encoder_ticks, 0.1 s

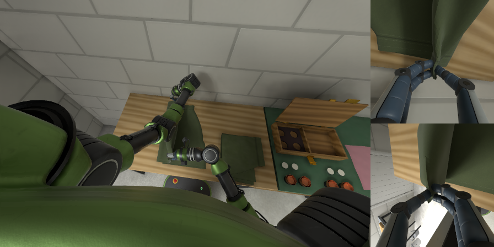R joints -43 -21 126 64 -66 107, 236 124 164, -2 56 -83, 28 -79 -54, 0, tips 0 -8 144, 12 6 146, -12 6 146. L joints -10 33 60 -49 -107 -66, 656 226 99, 11 20 -97, -33 93 15, 1, tips 0 12 146, 12 -6 146, -12 -6 146. Torso joints 677. Base. Camera 95 16 863, 45 12 -89, 25 -97 0
1563,1810,3487,2772,1292,3267,0,0,-8,144,12,6,146,-12,6,146,1929,2425,2729,1496,832,1295,1,0,12,146,12,-6,146,-12,-6,146,677,0,0,2048

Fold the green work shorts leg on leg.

1564,1812,3499,2768,1285,3279,0,0,21,124,12,-17,132,-12,-17,133,1929,2425,2741,1492,824,1286,0,0,-22,124,12,20,132,-12,20,132,670,0,0,2048
